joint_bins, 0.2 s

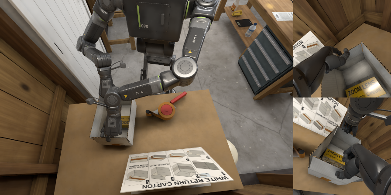R joints 19 41 -35 130 24 -76 45, 403 -147 179, 8 16 -98, 98 16 11, 14, tips 12 7 124, 20 35 72, 6 35 72, -9 33 67, -20 34 62. L joints 77 -3 -94 61 43 -68 89, 581 -105 175, 3 -14 -99, -98 -18 0, 0, tips 56 -75 94, 21 -87 126, 6 -36 72, -9 -33 66, -19 -31 69. Torso joints 389. Base. Camera 694 134 874, -43 -14 -89, -23 97 -4

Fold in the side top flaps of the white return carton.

135 120 124 110 127 136 122 8 132 127 128 128 128 128 128 128 128 128 128 128 128 128 128 121 131 129 144 117 119 139 0 128 128 127 129 129 127 128 128 128 128 128 128 128 128 127 128 128 128 128
